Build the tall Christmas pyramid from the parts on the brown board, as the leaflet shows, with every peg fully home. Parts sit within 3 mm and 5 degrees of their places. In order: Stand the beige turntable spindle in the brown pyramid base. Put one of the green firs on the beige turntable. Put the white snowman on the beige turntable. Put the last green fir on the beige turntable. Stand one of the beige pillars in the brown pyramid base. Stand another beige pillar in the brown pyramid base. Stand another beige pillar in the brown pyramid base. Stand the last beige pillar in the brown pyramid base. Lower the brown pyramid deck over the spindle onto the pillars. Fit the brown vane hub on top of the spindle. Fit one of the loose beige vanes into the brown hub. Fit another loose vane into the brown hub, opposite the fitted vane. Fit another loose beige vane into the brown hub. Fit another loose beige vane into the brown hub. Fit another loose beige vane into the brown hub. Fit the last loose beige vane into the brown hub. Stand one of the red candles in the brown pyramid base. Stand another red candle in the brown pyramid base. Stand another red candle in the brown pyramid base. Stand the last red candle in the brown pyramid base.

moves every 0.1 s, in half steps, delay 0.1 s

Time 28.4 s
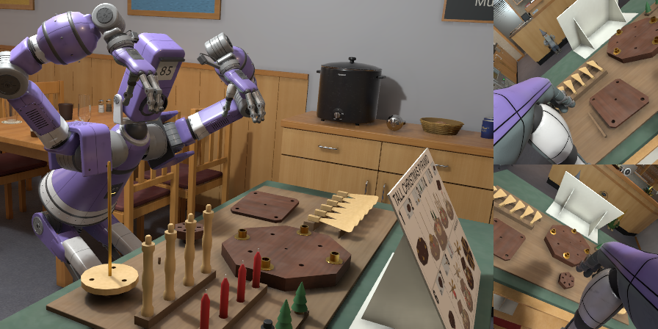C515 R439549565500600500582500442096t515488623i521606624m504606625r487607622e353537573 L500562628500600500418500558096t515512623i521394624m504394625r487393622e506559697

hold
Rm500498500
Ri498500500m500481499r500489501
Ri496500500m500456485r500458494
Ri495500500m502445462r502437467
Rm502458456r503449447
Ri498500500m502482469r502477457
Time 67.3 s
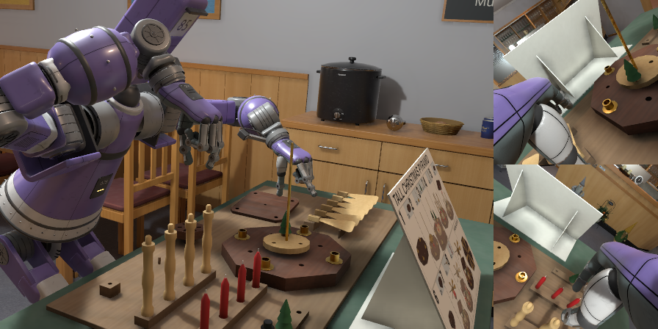C515 R484558471501600500590500456016t515525625i515569626m507543574r490540566e406538438 L538597555517597481435526572072t515512623i515394624m506456574r490460566e500563656

R507508489500496500500t500498500i500502500
R517518471500492500500
R531530449500486500500
R542540431500480500500
R550544417500476500500
R557548406500472500500
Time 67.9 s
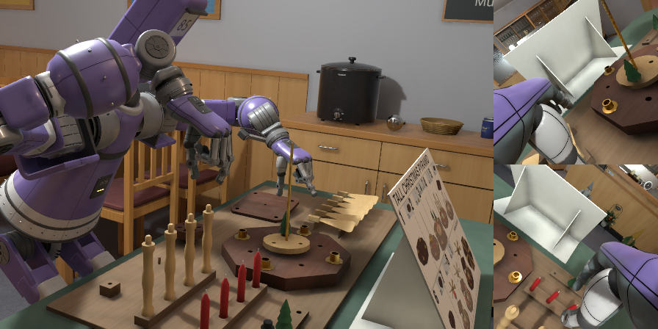C515 R490564462500600501593500464019t515523625i515571626m507544574r490540566e405543437 L538597555517597481435526572072t515512623i515394624m506456574r490460566e500563656

R560548405497468499500
R558548406497466499500e523520498
R558550406499466498500e534512501
R557552406499466498500
R555558413497466499500
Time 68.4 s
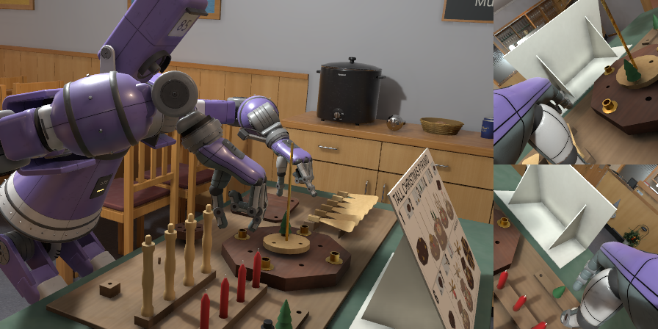C515 R505576438499600501600501492019t515523625i515571626m507544574r490540566e410549436 L538597555517597481435526572072t515512623i515394624m506456574r490460566e500563656

R549566422497466499500
R540570438499470498500
R527568457499476498500
R516556478497484499500
R506540492497492499500
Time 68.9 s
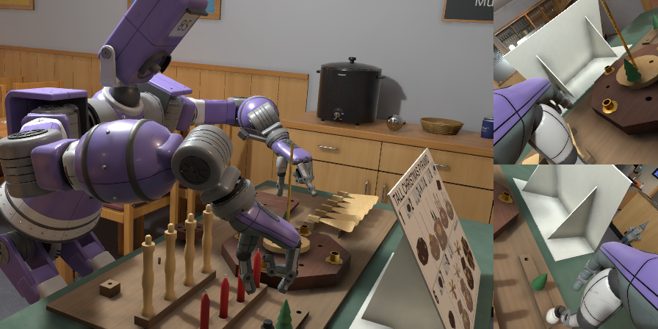C515 R516593419500600500598500519019t515523625i515571626m507544574r490540566e425556439 L538597555517597481435526572072t515512623i515394624m506456574r490460566e500563656

R501522497
hold
R500500500
hold
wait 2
R500516500502500499500
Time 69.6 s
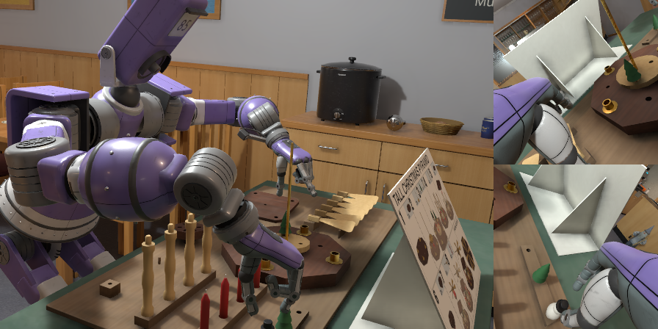C515 R516599418500600499597500523019t515523625i515571626m507544574r490540566e426559439 L538597555517597481435526572072t515512623i515394624m506456574r490460566e500563656

R500532500
R500546500502500499500
R500548500
R500542500
R500532500e500508500
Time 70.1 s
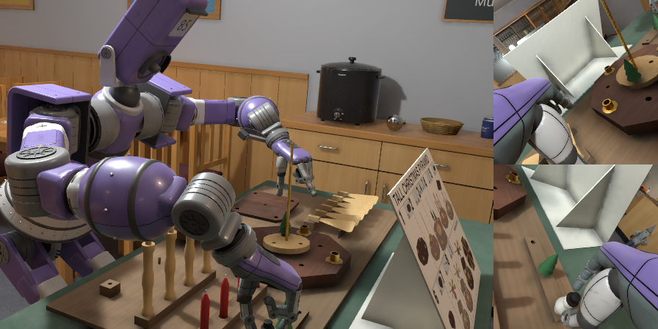C515 R516608418501600500597499523019t515523625i515571626m507544574r490540566e426562439 L538597555517597481435526572072t515512623i515394624m506456574r490460566e500563656

R501518502e502502499
Re502500499
hold
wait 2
Rt500505500i500496500
Rt500507500i500494500
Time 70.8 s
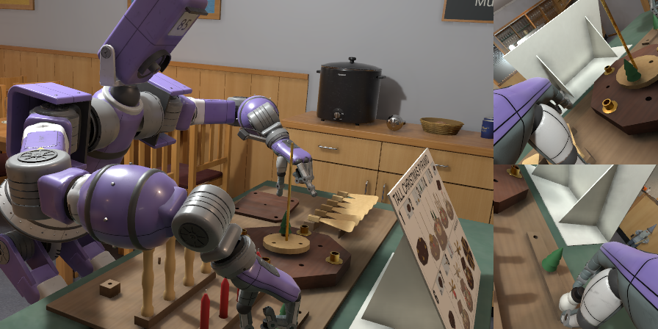C515 R516611418501600500597499523019t515523625i515571626m507544574r490540566e426564439 L538597555517597481435526572072t515512623i515394624m506456574r490460566e500563656

Rt500507500i500494500
Rt500506500i501493500
Rt500506500i501494500
Rt500506500i501493500
Rt500505498i500495498r500500499
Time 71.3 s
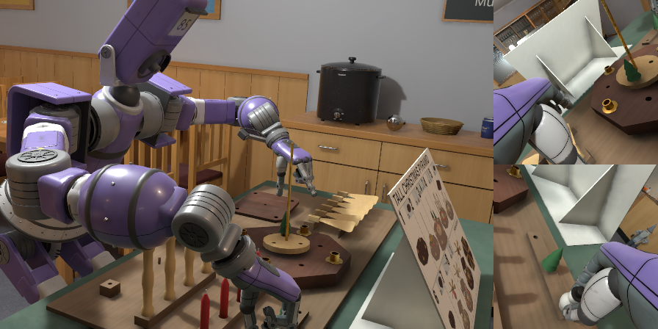C515 R516611418501600500597499523007t515531625i516563626m507544574r490540566e426564439 L538597555517597481435526572072t515512623i515394624m506456574r490460566e500563656

Rt501506497i501493497m500500497r500500497
R500500500
R500488500t501509498i501492498m500500497r500500497
R500470500i501493499m500500497r500500497
R502454506500494500500
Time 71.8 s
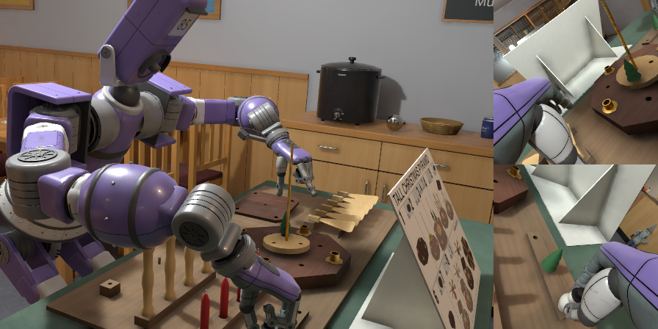C515 R516610418501600500597499523004t515533624i516560625m507544571r490540563e426563439 L538597555517597481435526572072t515512623i515394624m506456574r490460566e500563656

R503446516500488500500t501507498m500500497r500501498
R511438545498482501500
R518440572499476503500e515470506
R524448593499472503500m500500498r500501499e522472507
R525460603498472501500e522478507
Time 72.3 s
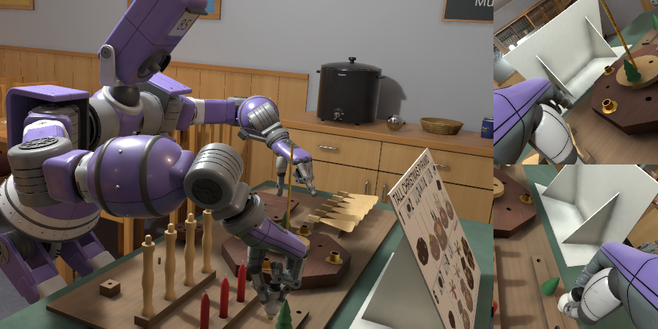C515 R519596427500600499594500535003t515534624i516560626m507544568r490541560e428558439 L538597555517597481435526572072t515512623i515394624m506456574r490460566e500563656

R525468610498472501500
R525474610498474501500
R527478609498474501500
R528482611500474500500
R527486614500472500500e544490523
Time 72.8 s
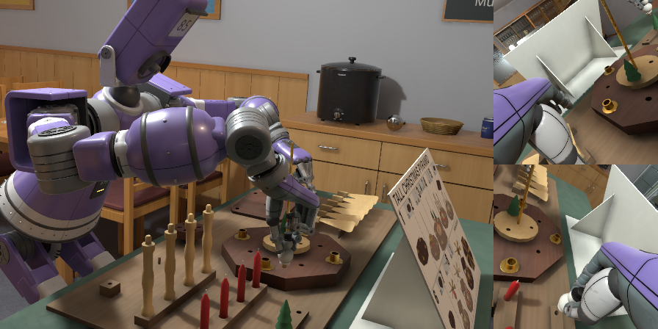C515 R525588455500600497583502556003t515534624i516560626m507544566r490542559e435554442 L538597555517597481435526572072t515512623i515394624m506456574r490460566e500563656

R526492612498472501500e545488527
R527494614498472501500e556490534
R526500612498474501500e555498536
R526510612500472500500e559502541
R526520605500470500500e553506543
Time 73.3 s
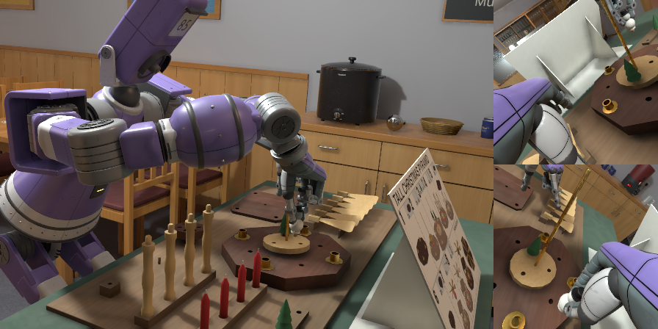C515 R532586484500600495566503575003t515534624i516560626m507544566r490542559e448552450 L538597555517597481435526572072t515512623i515394624m506456574r490460566e500563656

R521532584498472501500
R515542561497478499500
R507544532499486498500
R502536512
R501520502500498500500
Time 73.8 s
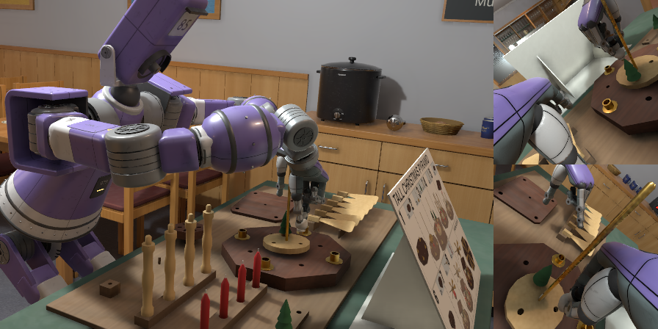C515 R537594503501600494549505587003t515534624i516560626m507544566r490542559e459555459 L538597555517597481435526572072t515512623i515394624m506456574r490460566e500563656

hold
hold
hold
R499500498
R499504498505500496500
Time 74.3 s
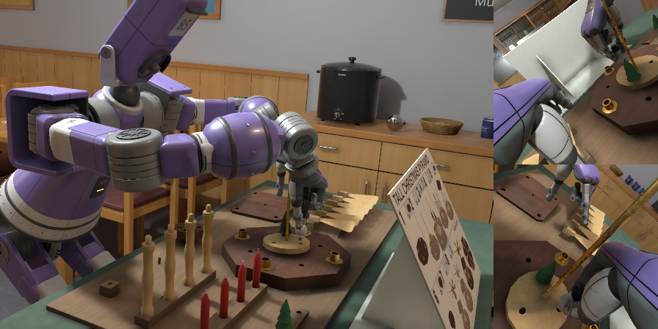C515 R537597503501600494548505587003t515534624i516560626m507544566r490542559e459557459 L538597555517597481435526572072t515512623i515394624m506456574r490460566e500563656

R501508496508500493500
R501510496
R501508497
R501508502
R500508500
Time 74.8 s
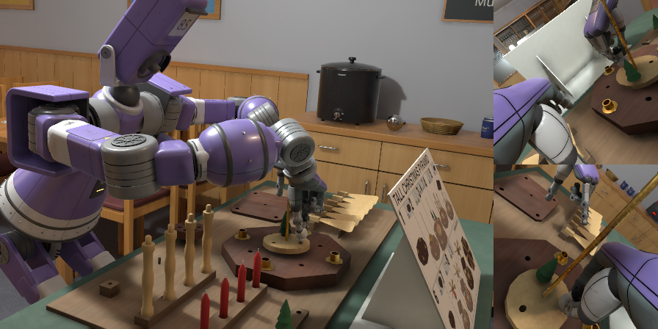C515 R537598502504600498548500588003t515534624i516560626m507544566r490542559e457559457 L538597555517597481435526572072t515512623i515394624m506456574r490460566e500563656

R500510500t502507499
R500508500
R500506500
hold
hold
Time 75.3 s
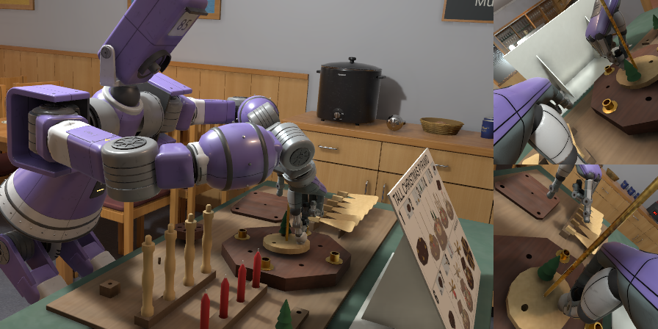C515 R537600503504600498548500588003t516534625i516560626m507544566r490542559e457560457 L538597555517597481435526572072t515512623i515394624m506456574r490460566e500563656

hold
Rt500504499i500496499
Rt499500500i500499500
Rt500499500i500501500
Rt500498500i500502500
Rt501498500i500502500
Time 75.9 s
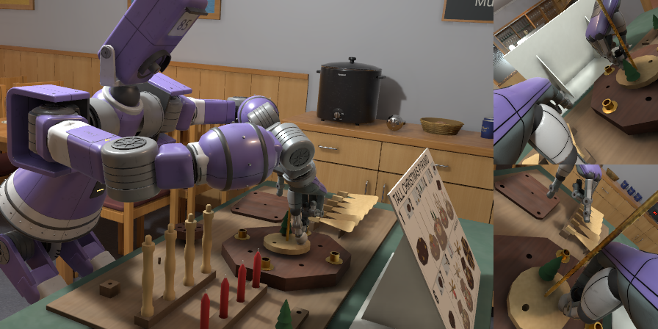C515 R537600502504600498548500588005t516533625i516561626m507544566r490542559e457561457 L538597555517597481435526572072t515512623i515394624m506456574r490460566e500563656

Rt501497500i500503500
Rt500493500i500507500m500500502r500499502
Rt499494499i499506499m500498504r500499504
Rm500498504r500499505
Rm500499504r500499504
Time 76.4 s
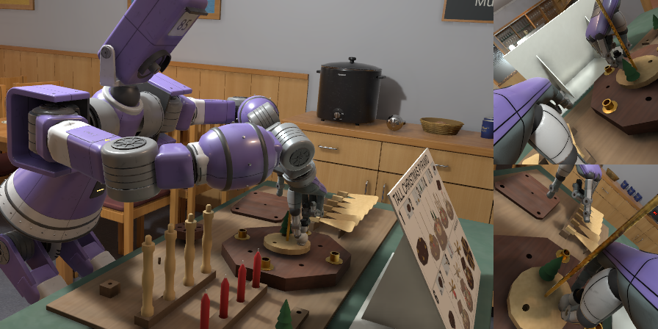C515 R537600502504600498548500588014t516526625i516567626m507543568r490541561e457561457 L538597555517597481435526572072t515512623i515394624m506456574r490460566e500563656

hold
Rr500500502
Rm499501502r500500501
hold
R500490500
R500476500i500499500m500501502
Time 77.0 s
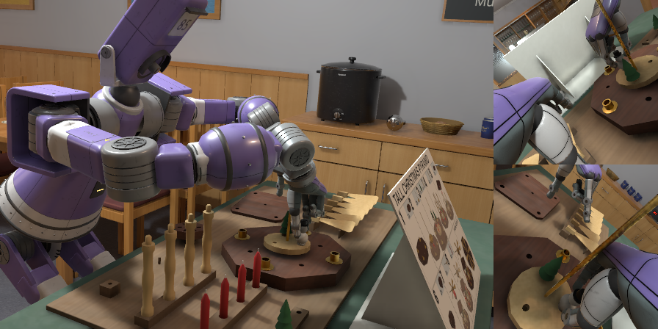C515 R537600502504600498548500588016t515525624i515569625m506543573r490540566e457561457 L538597555517597481435526572072t515512623i515394624m506456574r490460566e500563656

R498456501
R497440499500504500500
R494430483501514502500e491458493
R489438457501526502500e471460478
R484454429503534501500e461470467
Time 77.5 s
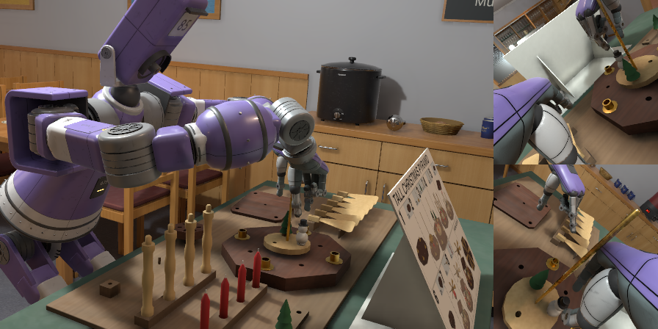C515 R536587500504600498554500584016t515525624i515569625m506543574r490540566e456554457 L538597555517597481435526572072t515512623i515394624m506456574r490460566e500563656

R482468405503540501500e446480459
R481486395501540504500
R483488389501540502500
R483502389501540502500
R482508386503540501500
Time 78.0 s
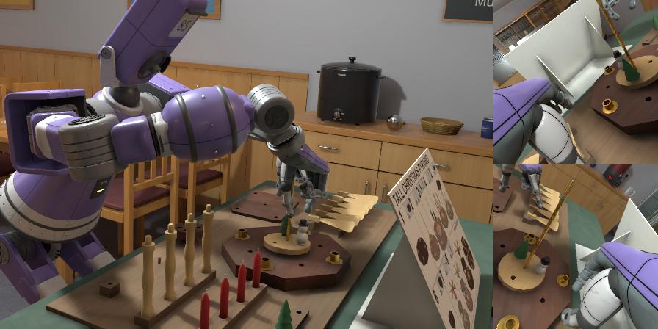C515 R531581475502600498580500561016t515525624i515569625m506543574r490540566e444550448 L538597555517597481435526572072t515512623i515394624m506456574r490460566e500564656

R480514386503540501500e455500475
R480520388501538502500
R481526390500540500500
R484536398502540499500
R486546410502538499500
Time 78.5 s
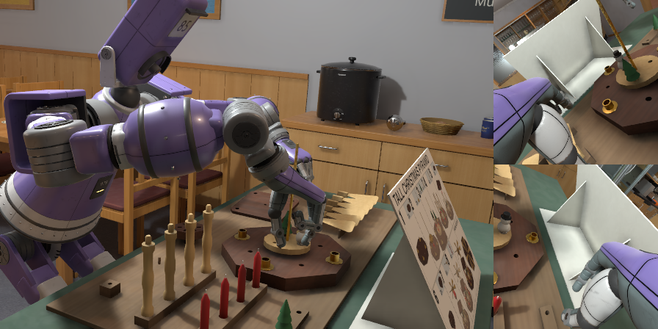C515 R526586447500600500596500529016t515525624i515569625m506543574r490540566e433552442 L538597555517597481435526572072t515512623i515394624m506456574r490460566e500564656

R489552432501532502500
R493548460500524500500
R497542480500516500500e486508496
R498528494
R500512500
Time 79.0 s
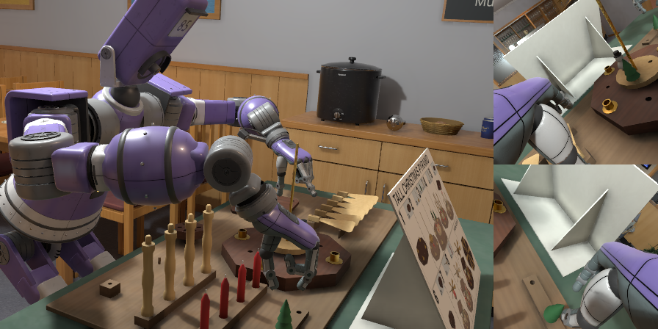C515 R524598434500600501600500507016t515525624i515569625m506543574r490540566e428556439 L538597555517597481435526572072t515512623i515394624m506456574r490460566e500564656

hold
hold
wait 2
R501514502498502501500
R501530502497502499500
R500542500
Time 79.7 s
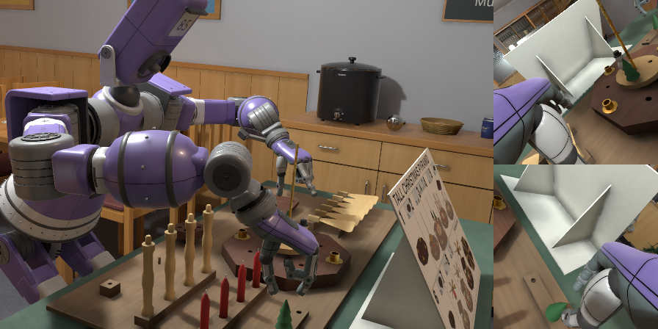C515 R524600434500600500600500506016t515525624i515569625m506543574r490540566e427557439 L538597555517597481435526572072t515512623i515394624m506456574r490460566e500563656

R500544500
R500538500
R498530501
R500516500
hold
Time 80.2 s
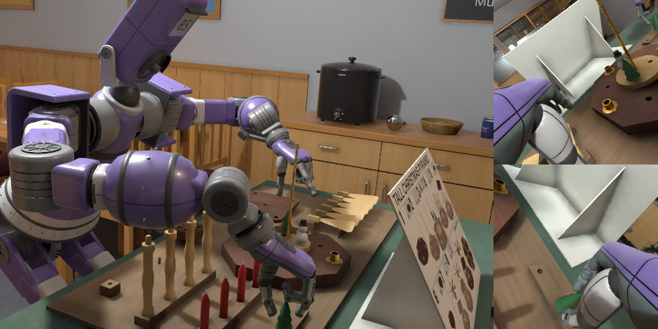C515 R524609434501600500600499506016t515525624i515569625m506543574r490540566e427561439 L538597555517597481435526572072t515512623i515394624m506456574r490460566e500563656

hold
hold
Rt500504500i500496500
hold
Rt500504500i500496500
Rt499504500i500496500
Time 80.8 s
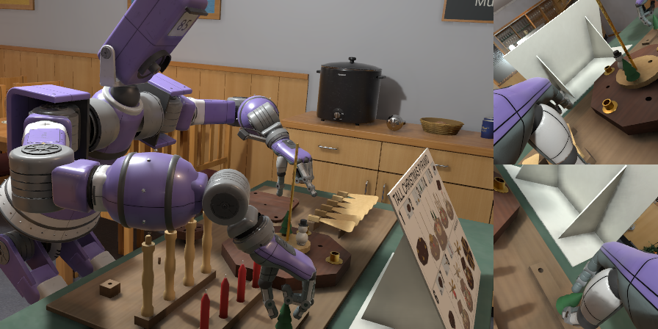C515 R524610434501600500600499506012t516528624i515565625m506544574r490540566e427561439 L538597555517597481435526572072t515512623i515394624m506456574r490460566e500563656

Ri500496500
Rt499503500i500495500
Rt500504500i500495500
Rt501500500i500499500
Rt501504499i501496499m500500499r500500499
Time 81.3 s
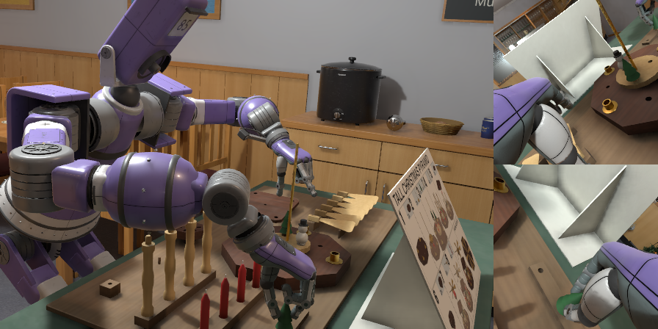C515 R524610434501600500600499506006t515531625i515561626m506544575r490540566e427561439 L538597555517597481435526572072t515512623i515394624m506456574r490460566e500563656

Rt501505498i501495498m500500497r500500497
R500492500t500507498i501494498
R500476500m500500497r500500497
R499456504500504500500t500505499i500496499m500500497r500500497
R498440513500512500500m500500497
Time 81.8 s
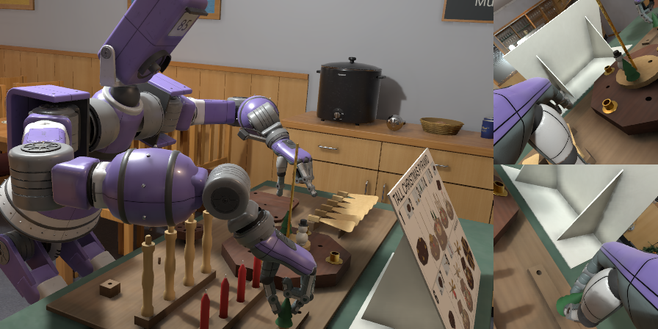C515 R524607434500600500600500506005t515532624i516560625m506544571r490540562e427560439 L538597555517597481435526572072t515512623i515394624m506456574r490460566e500563656

R500432536500522500500m500500497r500501498e491458499
R500432568498530501500e496452501
R500440597498536501500r500501500
R500452610498538501500
R499464614498538501500
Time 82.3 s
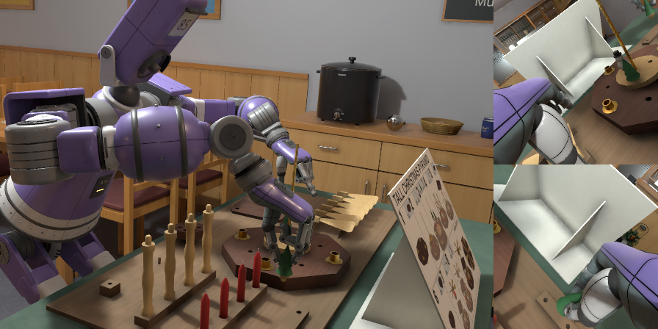C515 R524590450501600499598499482005t515532624i516560625m506544568r490541560e426551439 L538597555517597481435526572072t515512623i515394624m506456574r490460566e500563656

R499470621498538501500i501495499
R500478623498540501500t501506499i501494499m500500499r500500499e567464536
R501486625498540501500e578460547
R499496621498540501500m500500499
R499506619498540501500m500500499
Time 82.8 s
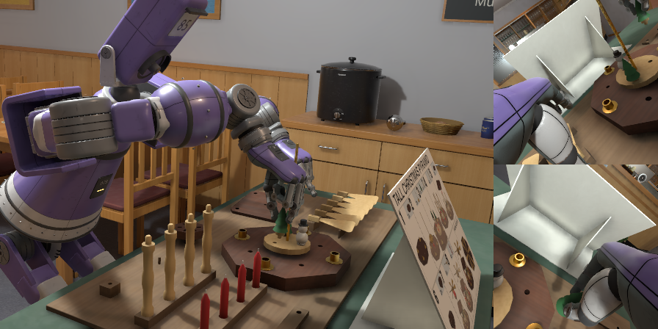C515 R524584481500600496586498449005t515532624i516560626m506544567r490541560e440542447 L538597555517597481435526572072t515512623i515394624m506456574r490460566e500563656

R499522606498540501500
R501538582498536501500
R501546552501526502500e550510548
R500544525501514502500
R500530506500506500500
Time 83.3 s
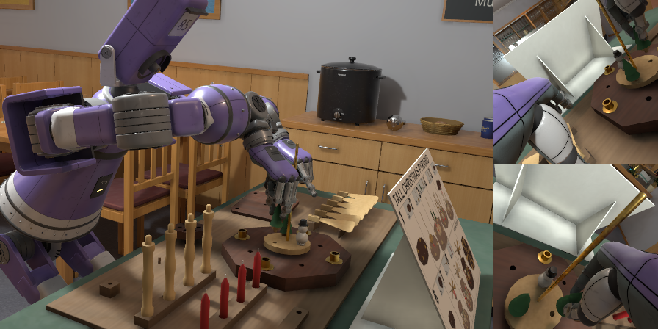C515 R524592502498600495568498426005t515532624i516560626m506544567r490541560e460541463 L538597555517597481435526572072t515512623i515394624m506456574r490460566e500563656

R500516500t500504499i500496498
R500504500m500500501
hold
Rr500500501
R500502500
